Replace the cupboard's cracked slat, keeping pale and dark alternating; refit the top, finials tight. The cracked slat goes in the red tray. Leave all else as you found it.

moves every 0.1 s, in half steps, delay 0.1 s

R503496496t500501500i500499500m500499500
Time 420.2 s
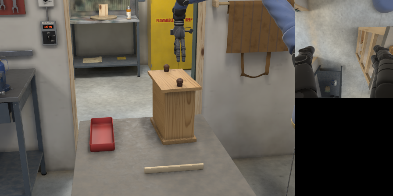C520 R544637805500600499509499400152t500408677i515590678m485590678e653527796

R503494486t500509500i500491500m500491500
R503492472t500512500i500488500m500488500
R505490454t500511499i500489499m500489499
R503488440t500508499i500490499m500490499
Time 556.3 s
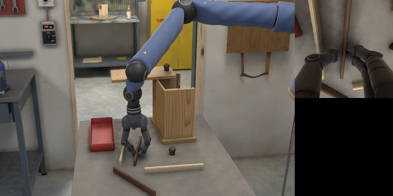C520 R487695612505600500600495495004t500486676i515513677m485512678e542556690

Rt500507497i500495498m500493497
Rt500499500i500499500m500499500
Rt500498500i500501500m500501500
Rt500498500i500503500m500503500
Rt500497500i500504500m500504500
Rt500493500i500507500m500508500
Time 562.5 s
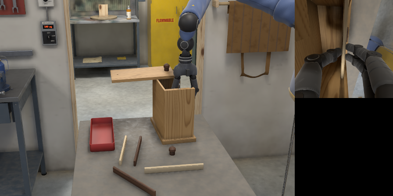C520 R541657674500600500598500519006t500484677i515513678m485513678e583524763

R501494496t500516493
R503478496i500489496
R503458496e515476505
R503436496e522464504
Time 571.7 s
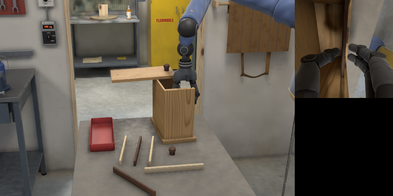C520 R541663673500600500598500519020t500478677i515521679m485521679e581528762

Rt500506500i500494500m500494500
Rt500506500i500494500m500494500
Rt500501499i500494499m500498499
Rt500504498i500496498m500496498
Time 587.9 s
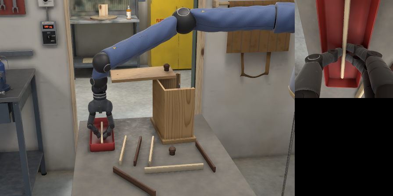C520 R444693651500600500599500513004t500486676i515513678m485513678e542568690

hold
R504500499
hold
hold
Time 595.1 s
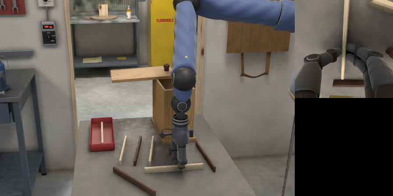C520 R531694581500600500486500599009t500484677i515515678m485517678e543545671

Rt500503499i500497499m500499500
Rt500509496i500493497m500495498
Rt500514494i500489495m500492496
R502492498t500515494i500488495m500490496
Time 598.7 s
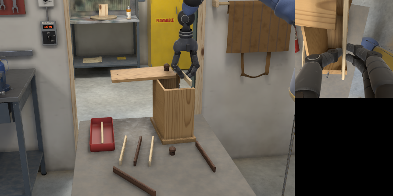C520 R541627674499600505598500519004t500487676i515513678m485514678e591505761

hold
R500500500502502500500
R502504502504504501500
R504510501
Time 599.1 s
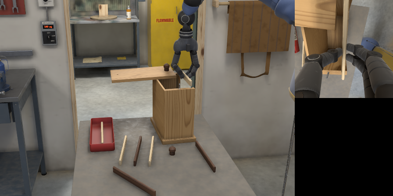C520 R541627675499600506598500519004t500487676i515513678m485514678e591505760

R503512496
R503510494
R503506493
R503506494498500500500
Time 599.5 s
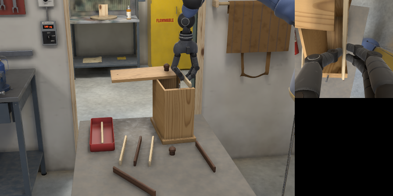C520 R541630675499600507598500518004t500487676i515513678m485514678e590507760

R503508496496500499500
R502512500494500499500
R502516500492500500500
R502532498
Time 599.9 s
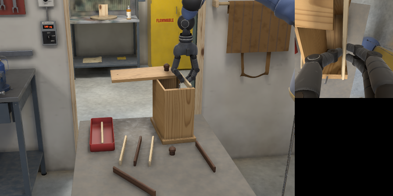C520 R541633674500600504598500518004t500487676i515513678m485514678e590509762

R502548498e487532504
R501566496e478538498
R501576496500502500500e474548499
R502582498i500488495m500489495e474550499
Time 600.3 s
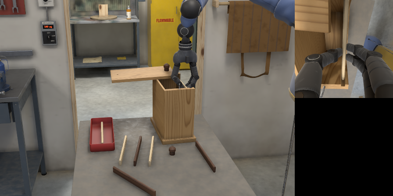C520 R541644674500600502598500518004t500487676i515513678m485514678e587516763

R504582499
R504576499
R502564498
R502546498
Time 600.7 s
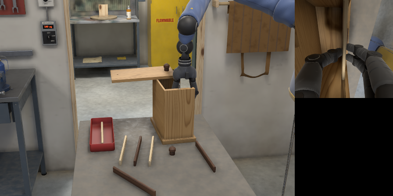C520 R541662674500600502599500517004t500486676i515513678m485514677e581527762

R502528498
R504512499
hold
hold
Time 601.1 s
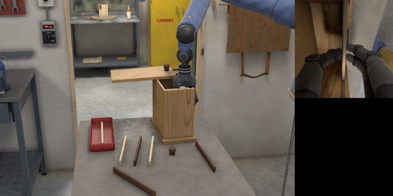C520 R541670674500600501598500517004t500486676i515513678m485514677e579532762

hold
Rt500510496i500491497m500492497
Rt500503499i500497499m500497499
Rt500499500i500501500m500501500
Rt500498500i500502500m500502500
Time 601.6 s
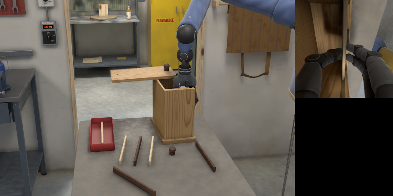C520 R541670675500600501598500517006t500485677i515513678m485515678e579532762

Rt500497500i500503500m500503500
Rt500496500i500504500m500504500
Rt500494500i500506500m500505500
hold
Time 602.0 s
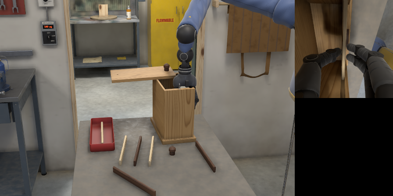C520 R541670675500600501599500517014t500481677i515517678m485518678e579532762

hold
hold
R501496496i500501500
R501488496
R502476498e508482501
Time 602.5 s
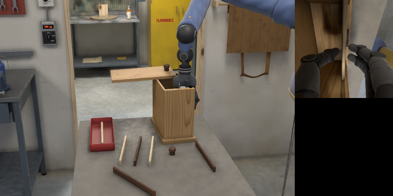C520 R541670674500600501599500517021t500477677i515521678m485521678e579532762

R502466498e510478502
R507458495
R528442491
R552432485
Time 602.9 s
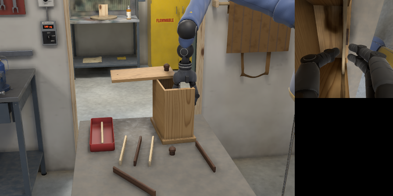C520 R541663674500600501599500517021t500477677i515522678m485521678e581528762

R578444476e523464506
R594462465500498498500
R595478451
R589494437
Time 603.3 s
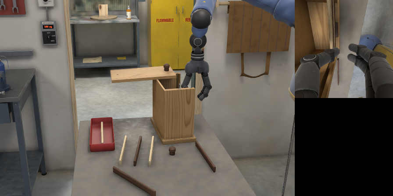C520 R557652670499600501598501518021t500477677i515522678m485521678e586520763

R570506420e451496444
R548514405e436498419
R523520397500498498500e428510409
R504524393498498498500e430520406
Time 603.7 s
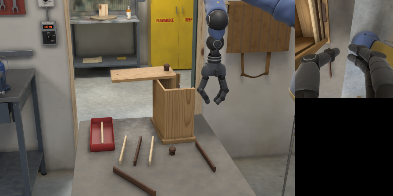C520 R572653654499600501598501518021t500477677i515522678m485521678e575518749

R489530396e436526407
R478532400e444530408
R471536403e450536411
R469542405498498502500e454540418
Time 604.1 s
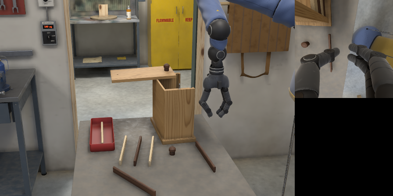C520 R570660631500600501598499519021t500477677i515522678m485521678e559522725

R468548409
R469556415
R473562426
R477568437e473558440
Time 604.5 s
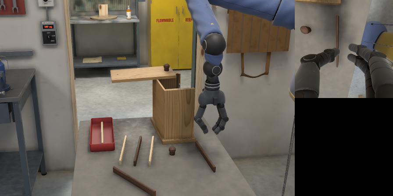C520 R563671611501600501598499520021t500477677i515522678m485521678e549532704

R485558461
R493544480
R499522494
hold
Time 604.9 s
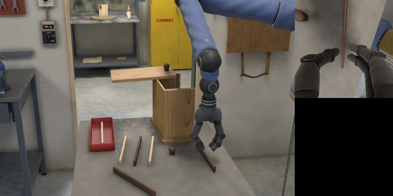C520 R560684601501600500598499520021t500477677i515522678m485521678e545542694

R502498500
hold
R502500498
R502512498
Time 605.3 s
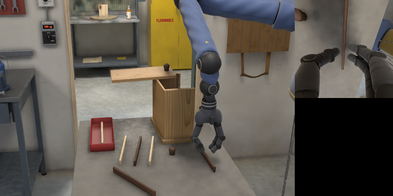C520 R560685601500600500598500520021t500477677i515522678m485521678e545543694

R502524498
R502530498
R502532498
R502528498
